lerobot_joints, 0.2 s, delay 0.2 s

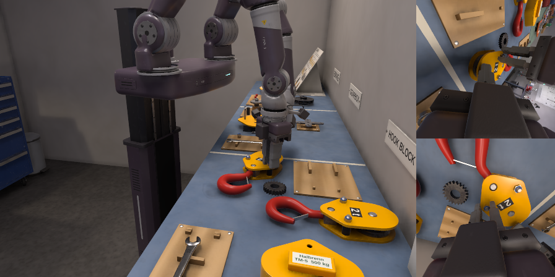R joints -10 30 48 89 -2 12 136, 390 -133 948, 0 -1 -100, -82 57 0, 20. L joints -11 25 82 64 106 48 -98, 373 -37 953, 15 -76 -63, -19 -65 74, 0. Torso joints 870. Base. Camera 636 -892 1301, -48 81 -34, 86 50 -2
{"right_j1.pos": -9.8, "right_j2.pos": 30.2, "right_j3.pos": 48.3, "right_j4.pos": 89.1, "right_j5.pos": -1.7, "right_j6.pos": 12.5, "right_j7.pos": 136.0, "right_grip.pos": 22, "left_j1.pos": -11.4, "left_j2.pos": 24.9, "left_j3.pos": 82.5, "left_j4.pos": 63.9, "left_j5.pos": 105.9, "left_j6.pos": 48.0, "left_j7.pos": -97.6, "left_grip.pos": 0, "t1.pos": 870.2, "forward.pos": 0.0, "left.pos": 0.0, "turn_left.pos": 0.0}

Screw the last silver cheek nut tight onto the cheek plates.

{"right_j1.pos": -9.8, "right_j2.pos": 30.3, "right_j3.pos": 48.3, "right_j4.pos": 89.3, "right_j5.pos": -1.7, "right_j6.pos": 12.1, "right_j7.pos": 126.9, "right_grip.pos": 0, "left_j1.pos": -11.8, "left_j2.pos": 25.3, "left_j3.pos": 82.5, "left_j4.pos": 63.7, "left_j5.pos": 106.2, "left_j6.pos": 47.4, "left_j7.pos": -97.6, "left_grip.pos": 0, "t1.pos": 869.6, "forward.pos": 0.1, "left.pos": 0.0, "turn_left.pos": 0.0}
